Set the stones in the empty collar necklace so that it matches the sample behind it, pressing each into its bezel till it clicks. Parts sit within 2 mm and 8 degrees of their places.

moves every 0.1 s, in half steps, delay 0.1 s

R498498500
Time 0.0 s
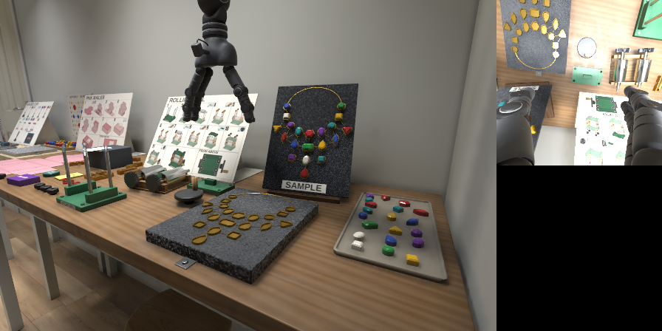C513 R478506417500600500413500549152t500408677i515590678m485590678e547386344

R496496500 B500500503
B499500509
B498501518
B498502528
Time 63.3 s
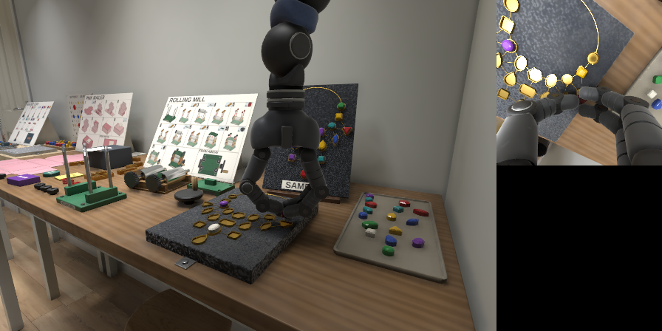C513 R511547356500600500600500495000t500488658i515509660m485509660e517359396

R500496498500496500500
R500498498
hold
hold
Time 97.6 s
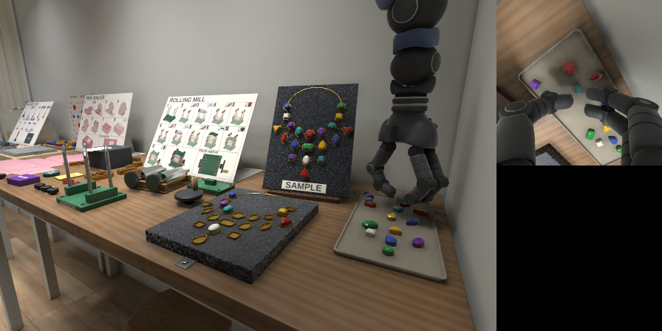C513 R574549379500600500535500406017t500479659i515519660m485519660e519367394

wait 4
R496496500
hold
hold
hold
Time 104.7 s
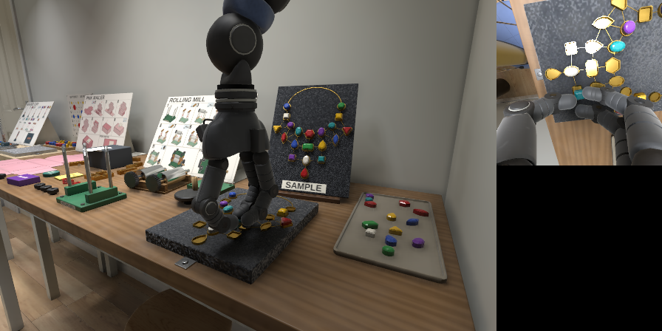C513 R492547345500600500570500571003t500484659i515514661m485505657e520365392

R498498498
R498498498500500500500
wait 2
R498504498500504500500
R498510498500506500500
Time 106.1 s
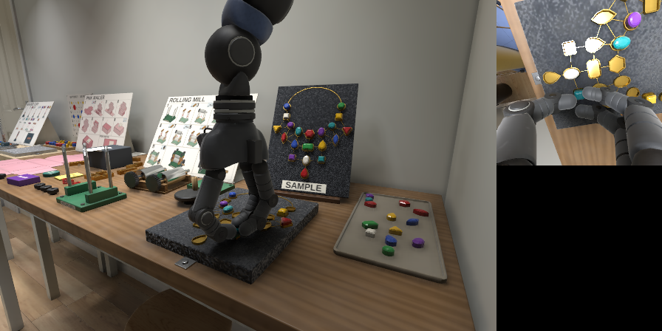C513 R492551344500600500574500568003t500484659i515514661m485505657e520369392

Rt500495500i500505500m500505500
Rm500510502
Rt500499499i500502499m500510502
Rm500508502
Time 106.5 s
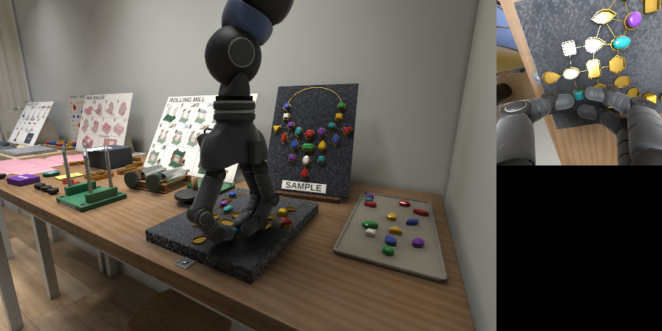C513 R492551344500600500574500568011t500480659i515518661m485509657e520369392

Ri500500499
Rm500502501
hold
hold
R500486500504500494500
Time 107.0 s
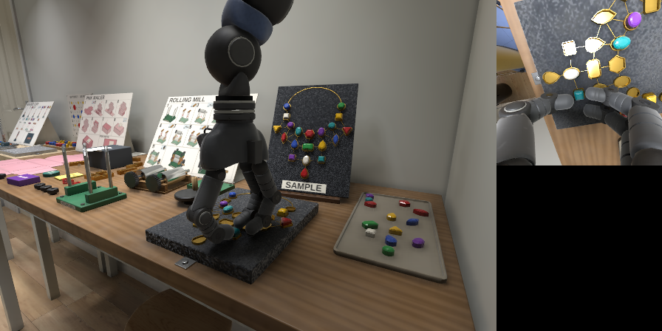C513 R492551344500600500574500568016t500480658i515519660m485518660e520369392

R502474504508500490500
R508478518510500490500
R512490528510500490500
R510502522
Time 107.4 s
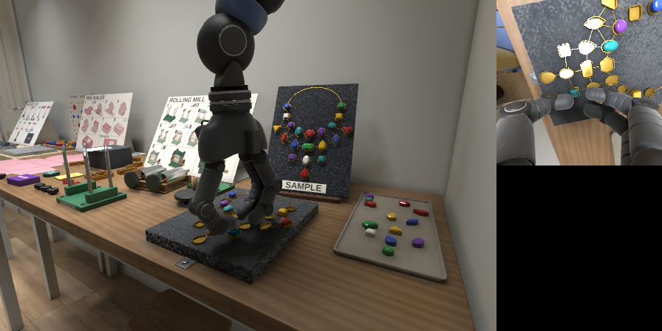C513 R493547346505600504574494567016t500480658i515519660m485518660e520367392

R504510508
R500514500
R498514498
R500514498t500499502
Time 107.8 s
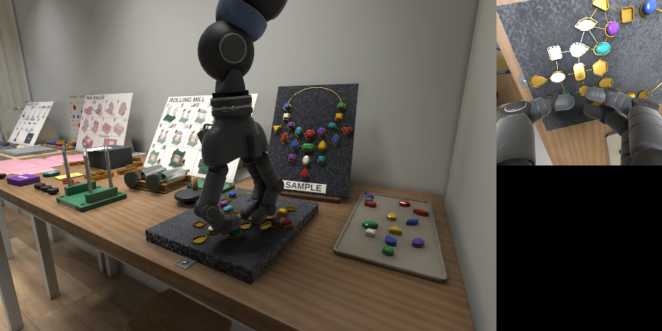C513 R494549349507600507573490567015t500481656i515519660m485518660e520368392

R500514500
Rt500497505
Rt500496506
Rt500495507
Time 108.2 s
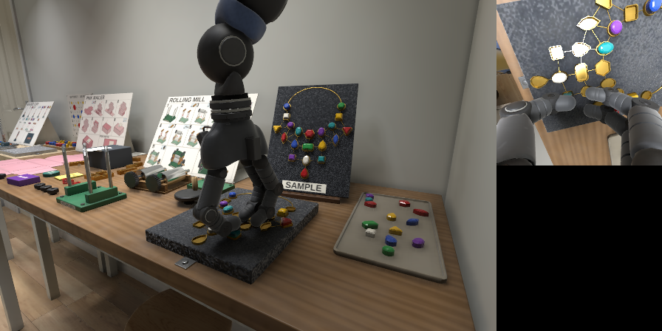C513 R494550349507600506574491567013t500483654i515519660m485518660e520369392

Rt500494508
R502508502
R504498502498500504500t500493508
R504486504492496510500t500494506e504466490
R510484502490484510500t500499501i500498500m500498500
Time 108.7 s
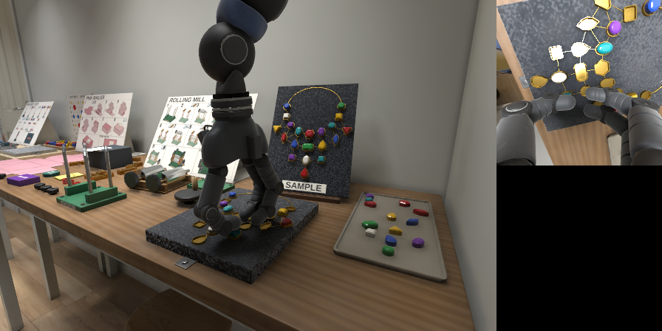C513 R494549349505600505574493567015t500482658i515519660m485518660e520367392

R516484500494470506500i500499500m500499500
R526488498496452502500
R532492500498436500500
R538496503500426500500
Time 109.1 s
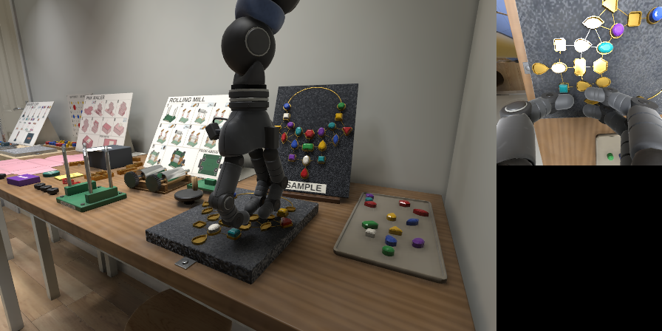C513 R497547350500600500562500578015t500480659i515518660m485517660e520360391

R542498503500420500500
R542498503500420500500
R542498505500420500500
R542498503500420500500
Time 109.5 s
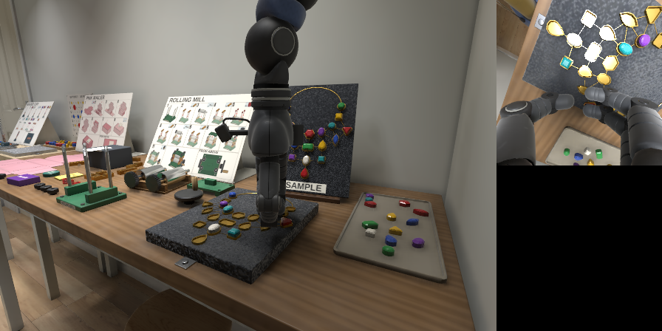C513 R507547351500600500505500600015t500480659i515518660m485517660e520359391

R542498503500420500500
R542498503500420500500
R542498503500420500500
R542498503500420500500
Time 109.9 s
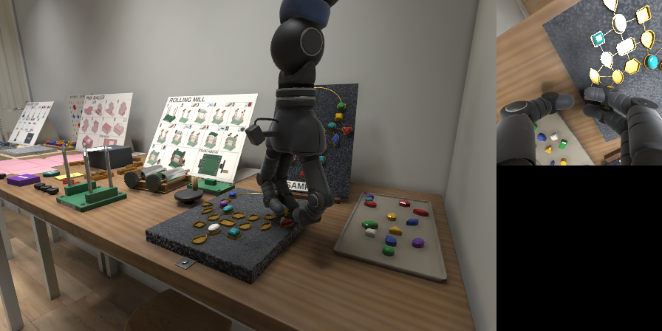C513 R515547351500600500454500589015t500480659i515518660m485517660e520358392

R542496503500420500500
R540496503500420500500
R542498503500420500500
R542498505502420500500
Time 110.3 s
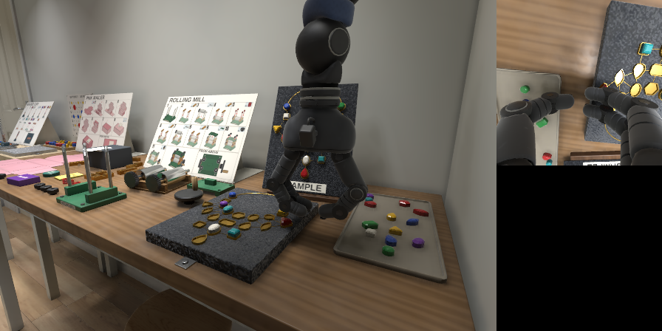C513 R525546352500600500409500541015t500480659i515518660m485517660e519358392

R542498503502420500500
R542498503500420498500
R540498503500420498500
R542496503500420500500
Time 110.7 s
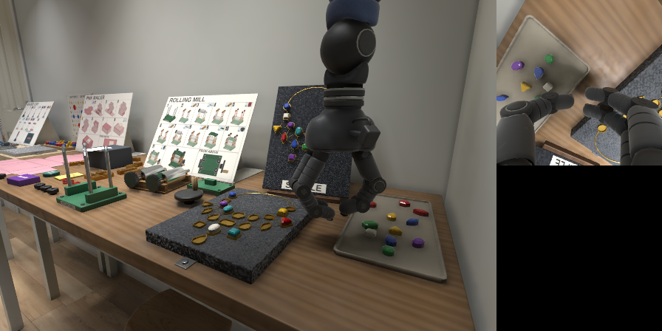C513 R534547354500600500401500483015t500480659i515518660m485517660e519359393

R542496503500420500500
R542496503500420500500
R540498505500420500500
R542498503502420500500
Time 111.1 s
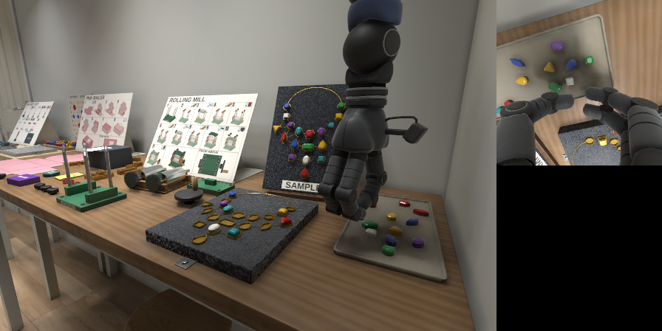C513 R544547354499600500428499431015t500480659i515518660m485517660e519360394

R540498503502420500500
R540498503500420498500
R540498503500422498500
R536502503500428500500
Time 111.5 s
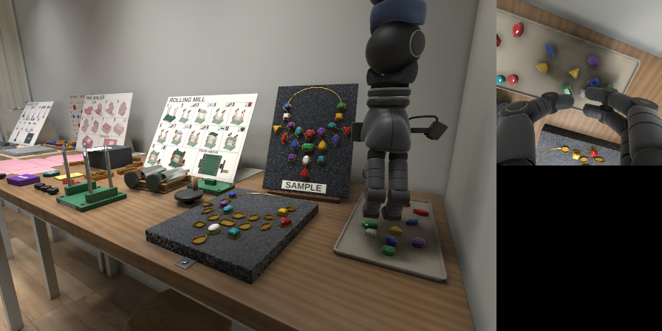C513 R551547355499600500471500404015t500480659i515518660m485517660e519363394

R532506502500440500500
R522510502500456500500
R514508500500470500500
R508504500502482498500
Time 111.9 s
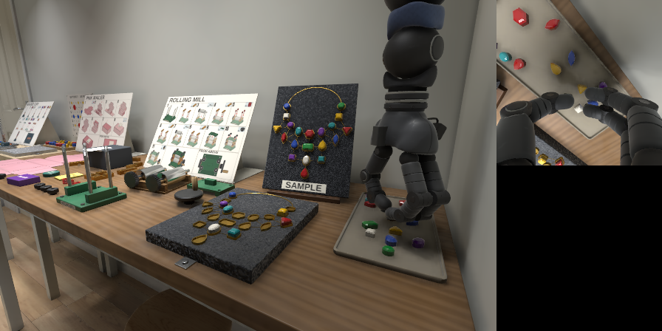C513 R560548356499600500524500403015t500480659i515518660m485517660e519366394

R504500498502492498500
hold
R498496500500500500500
hold
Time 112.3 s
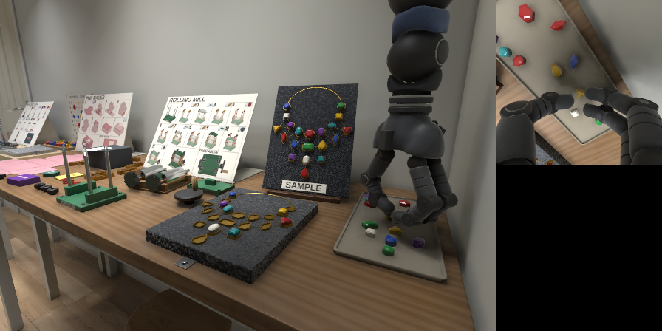C513 R561549356500600500532500405015t500480659i515518660m485517660e519368393

hold
hold
R500506500
R500514500
R500520500
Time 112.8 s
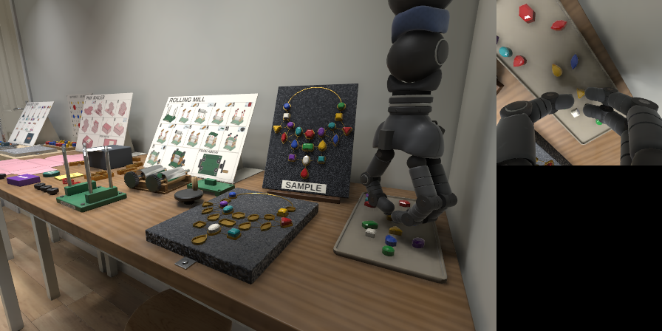C513 R561550356500600500532500405015t500480659i515518660m485517660e519368393

R500520500
R498518500
R498512500
R498506500
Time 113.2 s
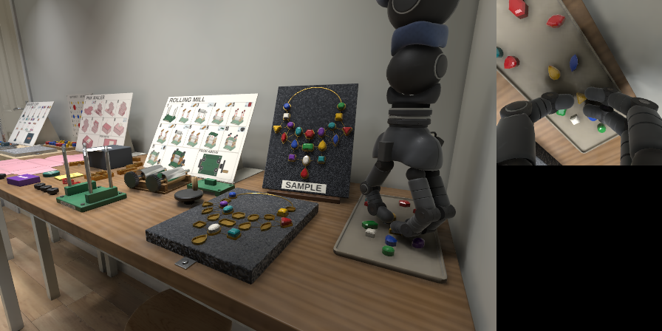C513 R561555357500600500532500405015t500480659i515518660m485517660e520373392

R498502498
R498500498
Rt500504500i500496500m500496500
Rt500505500i500495500m500495500
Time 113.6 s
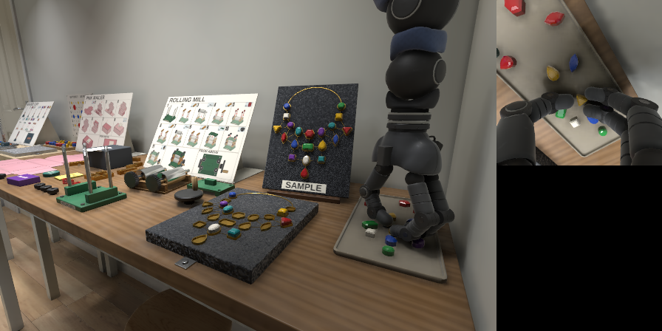C513 R561556357500600500532500405015t500480659i515518660m485517660e520374392

Rm500495500
Rt500504500i500495500m500495500
Rt500504500i500495500m500495500
Rt500504500i500495500m500495500
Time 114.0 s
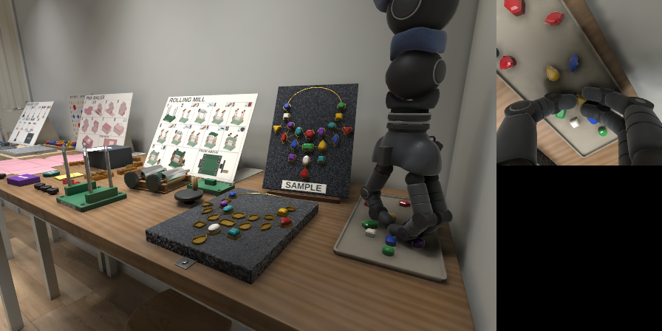C513 R561556357500600500532500405005t500485659i515513660m485512660e520374392

Rt500504500i500495500m500496500
Rt500500499i500500499m500499500
Rt500502497i500498498m500498498
Rt500505496i500497497m500496497
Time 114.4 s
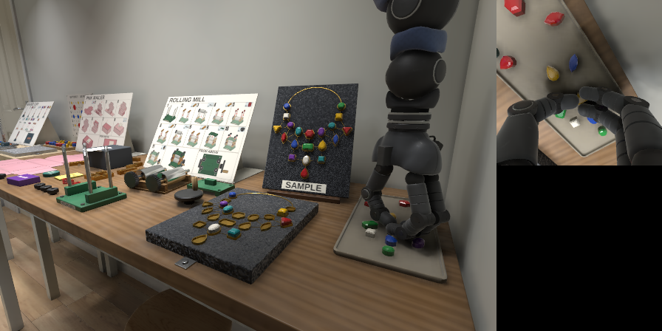C513 R561556357500600500532500405000t500488660i515509661m485509661e520374392

Rt500506496i500495497m500495496
R498498500m500496497
Rm500495497
hold
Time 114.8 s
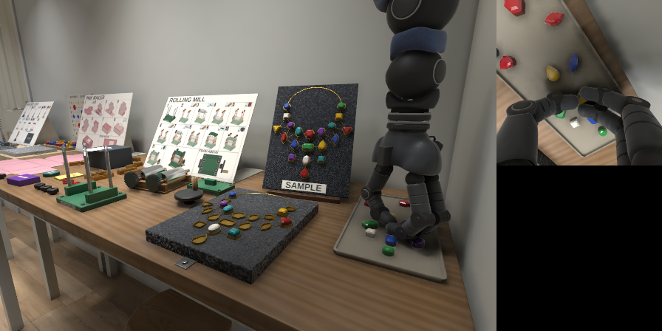C513 R561556357500600500532500405000t500488658i515510660m485508660e520374392

hold
R498488500
R494476500
R476466506500506500500
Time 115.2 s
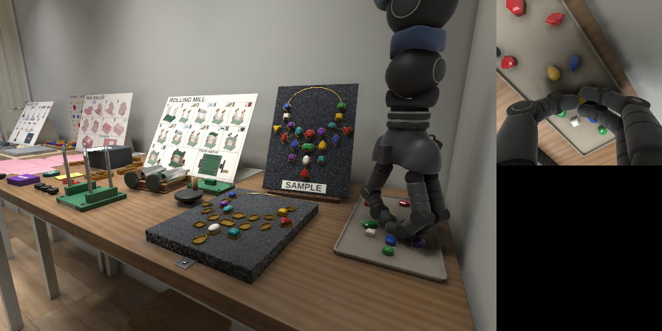C513 R561555357500600500532500405000t500488658i515510660m485508660e520373392

R450464513500514500500
R420466523500524500500e498446500
R396470528500530500500e496442502
R371478536500536500500e496448500
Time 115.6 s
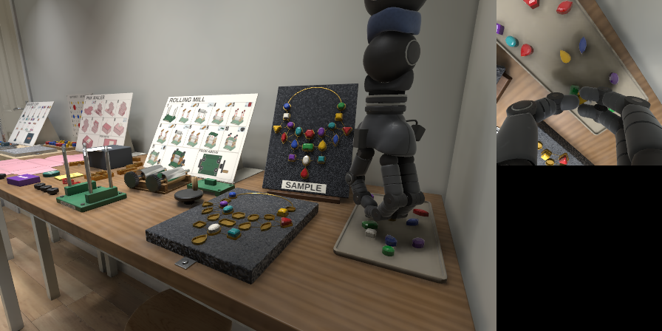C513 R550549360500600500521500402000t500489658i515510660m485508660e519364394

R369488536498538500500
R373498536500536502500
R373500536500536502500
R373500536500536502500
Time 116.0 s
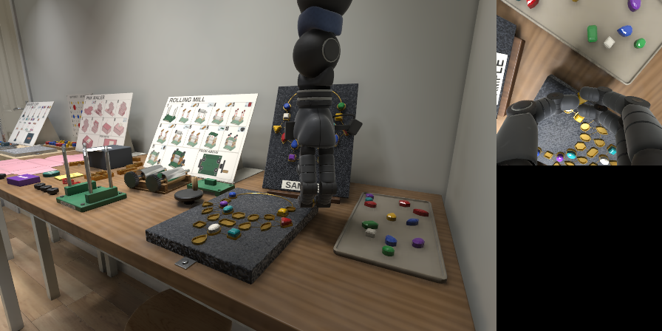C513 R526546367500600501497501400000t500489658i515510660m485508660e518354394

R369500538500538500500
R373498534498536500500
R373498534498536502500
R388498532500532502500
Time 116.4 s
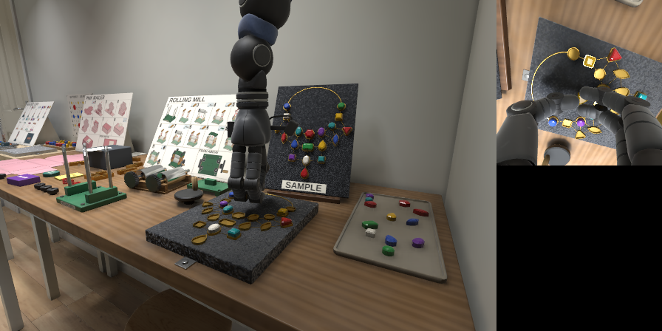C513 R496547375500600500467500406000t500489658i515510660m485508660e518354394

R404500527500528500500
R428500519500520500500
R452500511500514500500
R470500506
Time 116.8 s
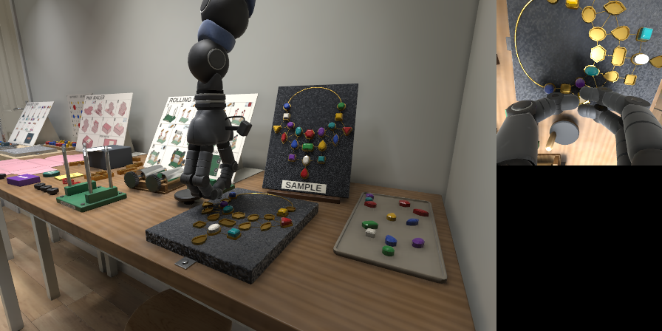C513 R477547380500600500450500413000t500489658i515510660m485508660e518358394

R484500502500504500500
R494498500
hold
R500498498
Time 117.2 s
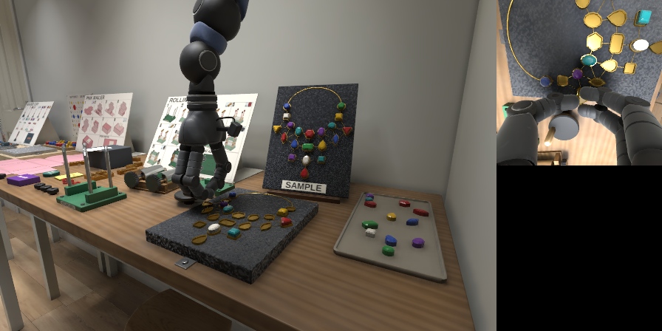C513 R474547381500600500447500415000t500489658i515510660m485508660e518360394

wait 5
R500498496
hold
hold
hold
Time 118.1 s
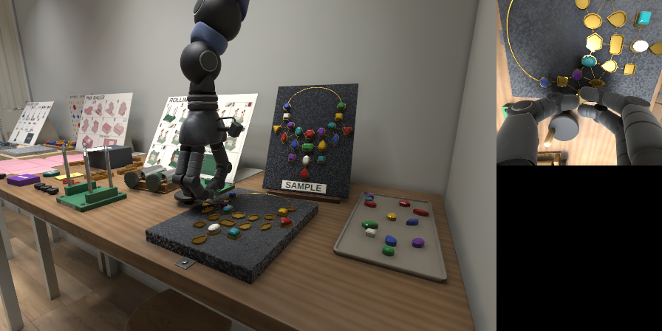C513 R475547381500600500447500415000t500489658i515510660m485508660e518360394

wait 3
R498504498
R498508498
R498512498
R498512498
R498512498
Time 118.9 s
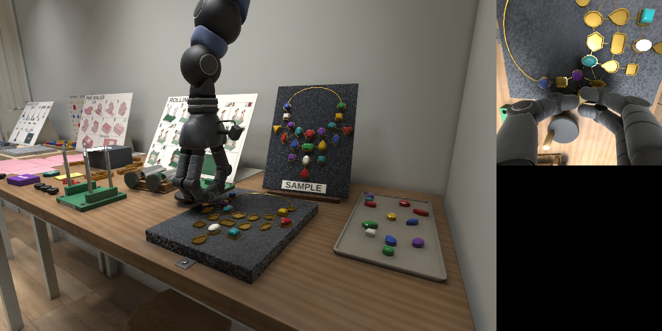C513 R474549381500600500447500415000t500489658i515510660m485508660e518362395

R498508498
Rt500502498i500498498m500499498
R498502500t500497500i500504500m500505500
Rt500493501i500507501m500509501
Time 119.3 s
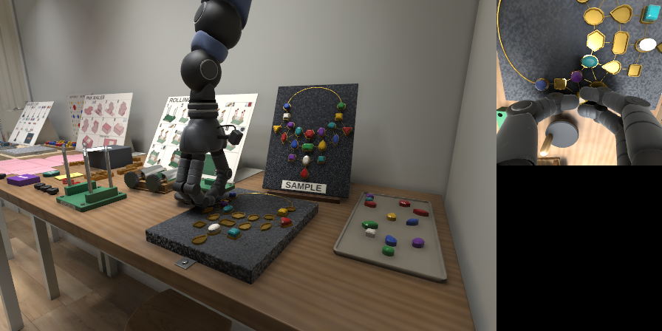C513 R474551380500600500447500415000t500488658i515510659m485508659e518364395

Rt500492501i500508501m500510501
R498498498t500494501i500507501m500506501
Ri500507501
Rt500500501
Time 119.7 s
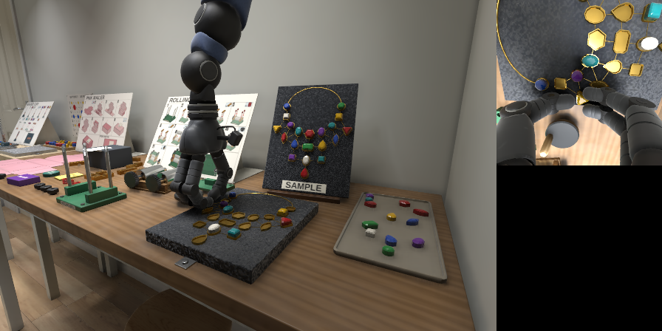C513 R474551381500600500447500415013t500481658i515516659m485517660e518364395

Ri500503501
Rt500501500i500501501
Ri500500501
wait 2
R498484498496500504500i500499501
R496470494492500506500
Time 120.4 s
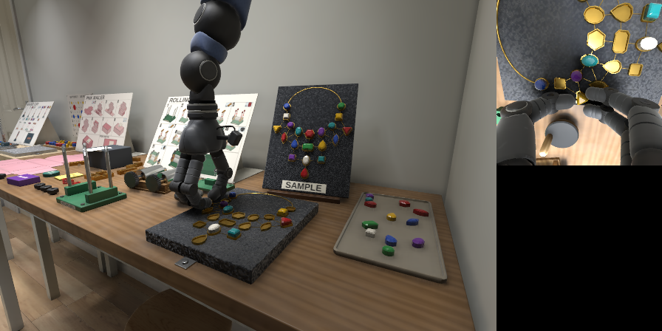C513 R474551381500600500447500415015t500481659i515519660m485518660e518364395

R488474478488500508500
R481490464488500508500i500499500
R486502474
R494508488
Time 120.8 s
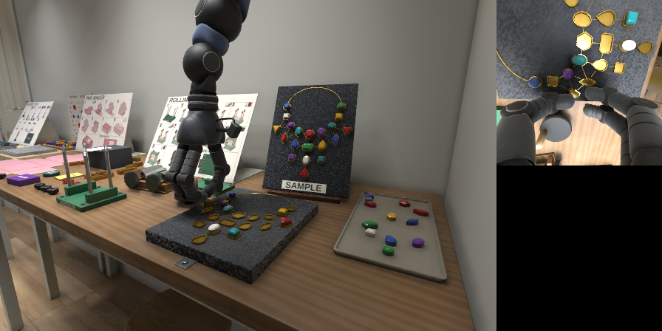C513 R472547377495600492448491415014t500481659i515518661m485518660e518360395

R498514496
R500516498
R498516496t500498502
R498514496t500497504
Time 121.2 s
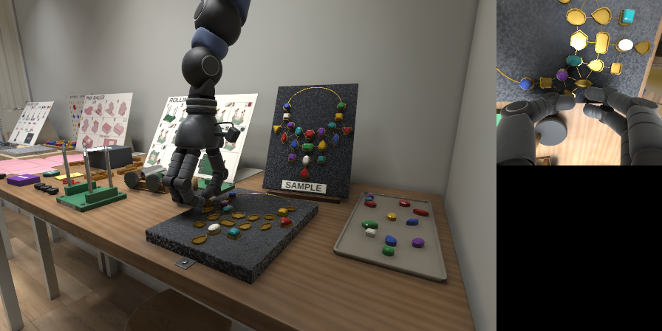C513 R472549376495600492448490415012t500483655i515518661m485518660e518362395

Rt500496505
R498512496t500495507
Rt500494507
Rt500493508
R496510494t500492509
R496498494504500496500
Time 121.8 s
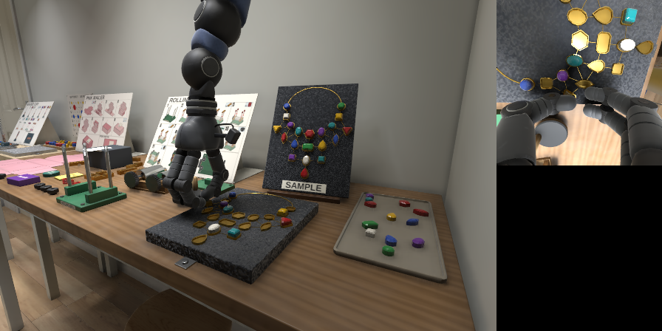C513 R472550376495600493448491415011t500484654i515518661m485518660e518363395

R500486492510500492500t500489509i500502499m500502500
R520484488512500494500t500490507
R546486481508498496500t500493504
R576490471t500498500
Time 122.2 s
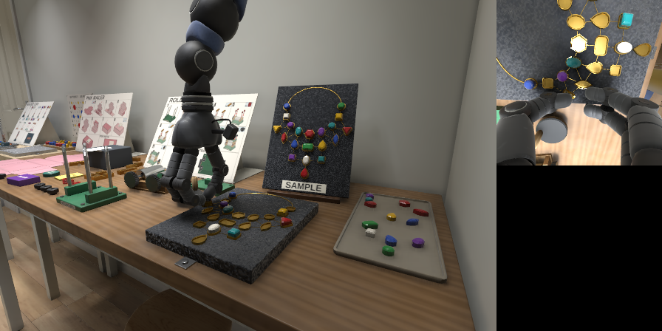C513 R472548375499600497447497415019t500477662i515518660m485518660e518361395

R603494465t500504496e504474488
R619496466t500506495e502478492
R624496468502500500500t500505496e500486496
R628496470
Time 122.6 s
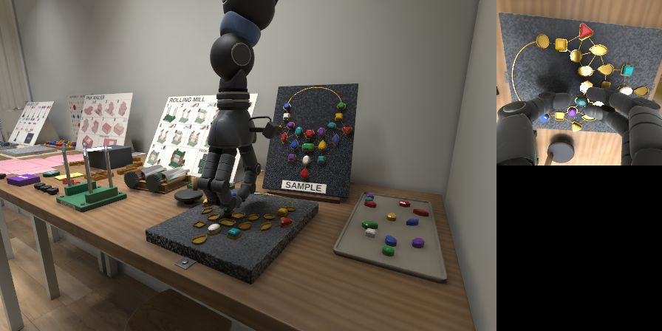C513 R493547369500600500448500414021t500476661i515520660m485519660e518356393

R628498478t500501499
R628498488
R628498496500498500500
R628496508
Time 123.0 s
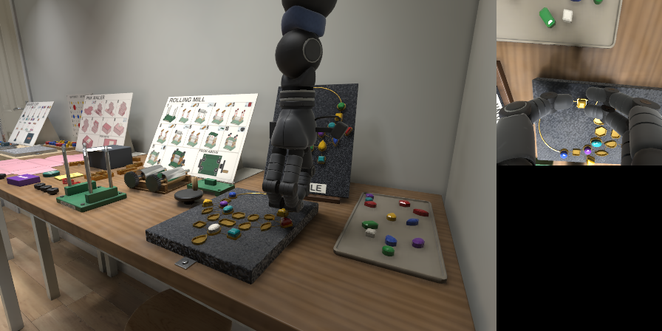C513 R518547365500600500448500414018t500479659i515520660m485519660e518354393

R628496520
R619498538
R613498552
R595498561
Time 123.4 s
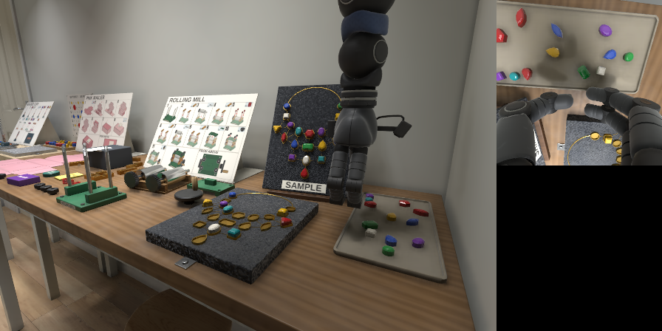C513 R545547368499600500449499414018t500479659i515520660m485519660e518357394

R571500561
R547506551502498498500
R529510538
R516510524
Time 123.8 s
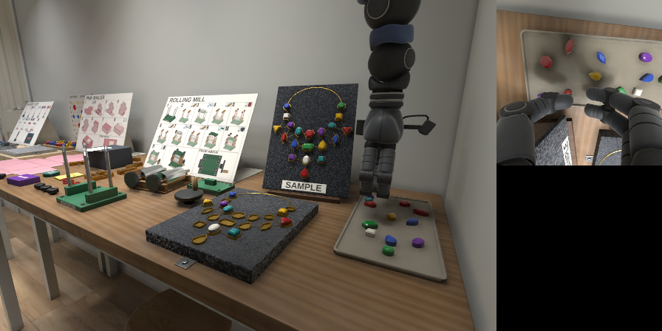C513 R565548382499600500450499414018t500479659i515520660m485519660e519360394

R506504510
R502500502
hold
hold
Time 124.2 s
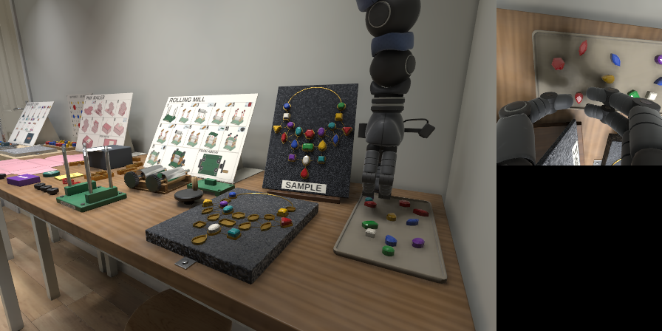C513 R567549386499600500450500414018t500479659i515520660m485519660e519363394

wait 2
R498506498
R498514498
R496520498
R498518500500498498500
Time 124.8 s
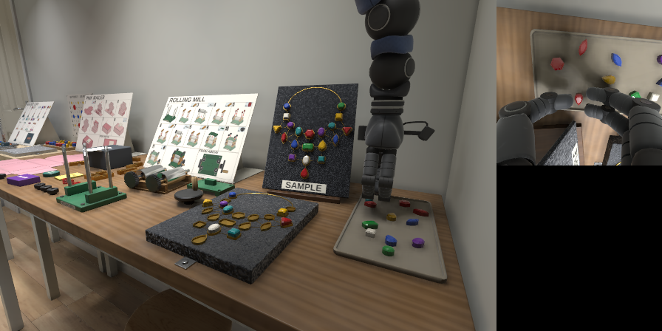C513 R567551385499600500450500414018t500479659i515520660m485519660e519364394

R500516500
R498514498
R498508498
R498504498
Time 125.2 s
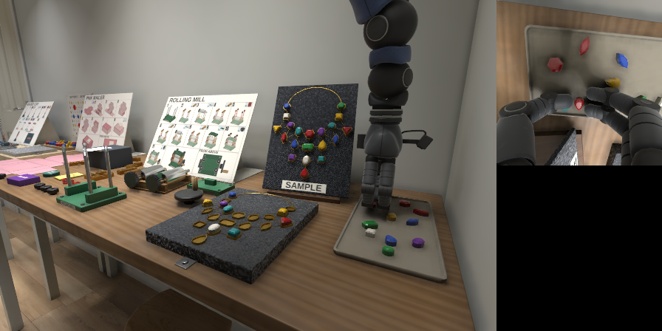C513 R567555386500600500451500413018t500479659i515520660m485519660e519368393

hold
hold
Rt500504500i500496501m500496500
Rt500505500m500495500
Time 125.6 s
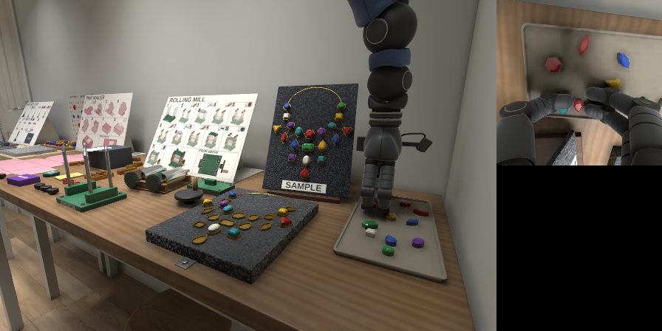C513 R567556385500600500451500413018t500479659i515520660m485519660e519369393

Ri500495500m500495500
Rt500504500i500494500m500495500
Rt500499500i500494500m500500499
Ri500495500
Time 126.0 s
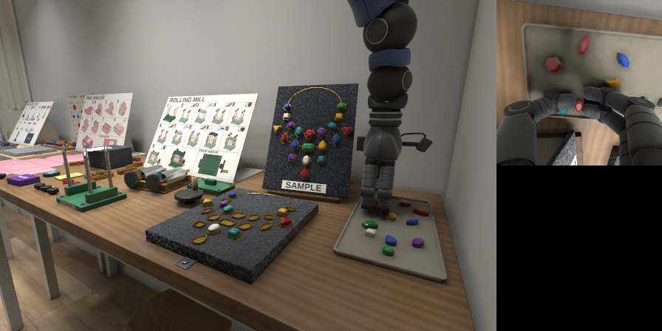C513 R567556385500600500451500413009t500483659i515514660m485515661e519369393

Rt500498499i500494499m500500499
Rt500502499i500499499m500498500
Rt500505498i500499499m500496499
Rt500507497i500498498m500494498
